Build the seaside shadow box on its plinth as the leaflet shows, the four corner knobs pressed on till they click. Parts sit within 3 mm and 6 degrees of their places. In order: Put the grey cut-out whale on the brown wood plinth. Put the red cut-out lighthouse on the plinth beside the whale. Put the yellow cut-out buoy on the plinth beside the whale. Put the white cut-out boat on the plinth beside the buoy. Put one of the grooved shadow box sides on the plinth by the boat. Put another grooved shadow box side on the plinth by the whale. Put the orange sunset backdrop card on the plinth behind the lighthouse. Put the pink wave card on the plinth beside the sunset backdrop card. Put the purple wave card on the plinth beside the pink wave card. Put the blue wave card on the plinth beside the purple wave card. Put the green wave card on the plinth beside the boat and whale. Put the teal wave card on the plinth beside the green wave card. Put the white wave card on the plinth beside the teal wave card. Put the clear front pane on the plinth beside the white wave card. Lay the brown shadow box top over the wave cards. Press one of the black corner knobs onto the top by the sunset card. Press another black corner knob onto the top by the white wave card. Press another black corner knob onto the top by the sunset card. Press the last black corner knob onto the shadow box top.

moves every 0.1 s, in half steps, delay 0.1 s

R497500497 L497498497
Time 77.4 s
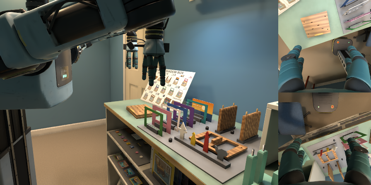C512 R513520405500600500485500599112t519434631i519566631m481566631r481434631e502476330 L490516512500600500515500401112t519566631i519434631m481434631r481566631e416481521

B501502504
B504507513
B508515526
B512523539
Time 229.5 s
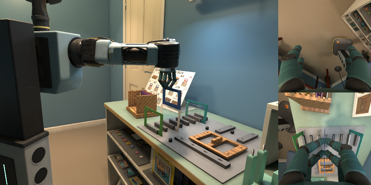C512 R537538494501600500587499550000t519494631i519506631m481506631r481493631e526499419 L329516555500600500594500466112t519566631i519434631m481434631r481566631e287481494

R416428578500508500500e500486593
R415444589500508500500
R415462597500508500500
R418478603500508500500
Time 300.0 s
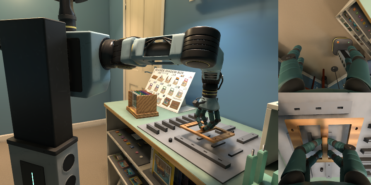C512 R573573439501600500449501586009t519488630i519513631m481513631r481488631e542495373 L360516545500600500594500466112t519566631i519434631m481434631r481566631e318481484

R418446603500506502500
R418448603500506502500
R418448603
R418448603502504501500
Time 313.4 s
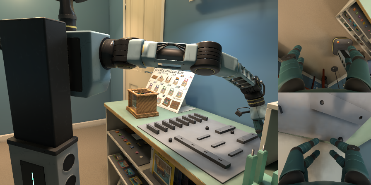C512 R636579422535590475561498579026t519479631i519521631m481521631r481479631e555502398 L361516545500600500594500466112t519566631i519434631m481434631r481566631e318481484

R544496536489468480500
R551496524486468479500
R555496513487472481500
R548496504487476483500
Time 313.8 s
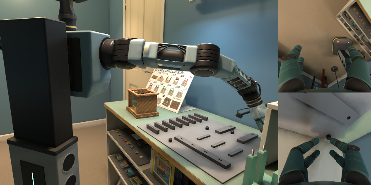C512 R645578427550583476546499589026t519479631i519521631m481521631r481479631e556504403 L361516545500600500594500466112t519566631i519434631m481434631r481566631e318481484

R539498499490482486500
R526498496
R515498494499494494500
hold
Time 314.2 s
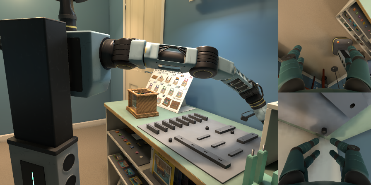C512 R650578427556579477538500592026t519479631i519521631m481521631r481479631e557506407 L361516545500600500594500466112t519566631i519434631m481434631r481566631e318481484

hold
hold
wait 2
R500504498
R500514498
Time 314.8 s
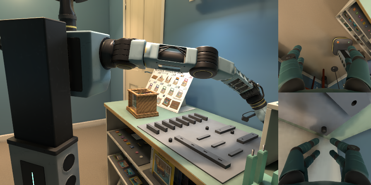C512 R651578426557579477538500593026t519479631i519521631m481521631r481479631e557506406 L361516545500600500594500466112t519566631i519434631m481434631r481566631e318481484

R499528496498500499500
R498536499
R499532496
R498524499
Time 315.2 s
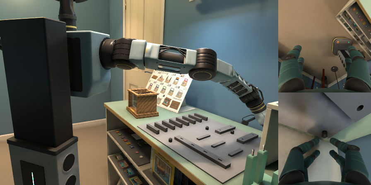C512 R651583426557578476538501593026t519479631i519521631m481521631r481479631e557507409 L361516545500600500594500466112t519566631i519434631m481434631r481566631e318481484

hold
hold
hold
hold
Rt500504500i500495500m500496500r500505500
